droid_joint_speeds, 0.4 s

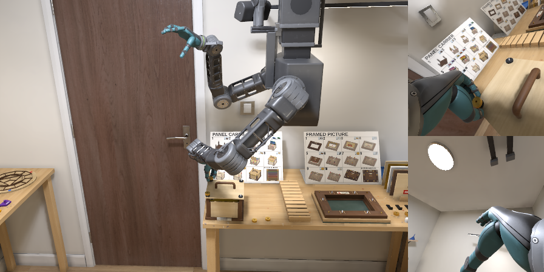R joints 61 7 -34 119 19 -56 50, 503 91 834, 53 77 -34, 48 6 88, 96, tips 15 -12 123, 21 106 124, 4 106 125, -13 107 122. L joints 43 19 -78 83 80 -60 -64, 384 -57 145, 1 1 -100, 42 91 1, 27, tips 15 -26 124, 24 -68 126, 6 -68 125, -10 -42 61. Torso joints 654. Base. Camera 210 1599 992, 11 -93 -35, -99 -11 -3

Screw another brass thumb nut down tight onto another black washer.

[0.00, 0.00, 0.00, 0.00, 0.00, 0.00, 0.00, 0.00, 0.000, 0.000, 0.000, 0.000, 0.000, 0.000, 0.000, 0.000, 0.000, 0.000, 0.000, 0.000, -0.75, 0.14, 0.48, 0.65, -1.87, 0.23, 2.37, 0.71, 0.000, 0.000, 0.000, 0.000, 0.000, 0.000, 0.000, -0.003, 0.003, 0.000, 0.002, 0.007, -0.002, 0.000, 0.000, 0.000]
